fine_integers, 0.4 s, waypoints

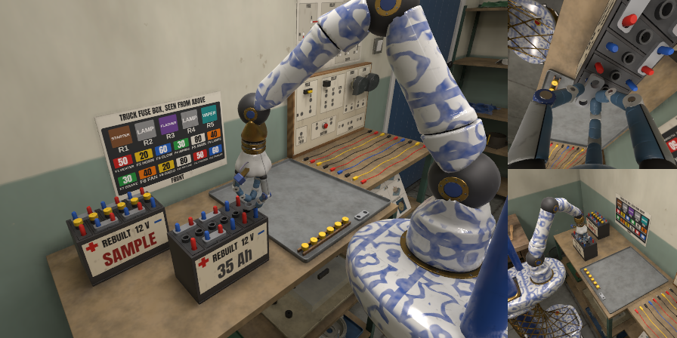R 471 173 215, 8 0 -100, 100 0 8, 15, tips 0 -22 147, 6 10 143, -6 10 143. Base. Camera -104 615 666, 71 -55 -45, -63 -77 -4
47063,17323,21548,21731,21784,876,1493,0,-2224,14680,631,1027,14272,-648,1022,14276,0,0,0

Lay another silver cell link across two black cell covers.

47507,22931,21217,21708,21797,1012,0,0,-485,13890,-167,-157,13487,150,-162,13491,-4,11,0
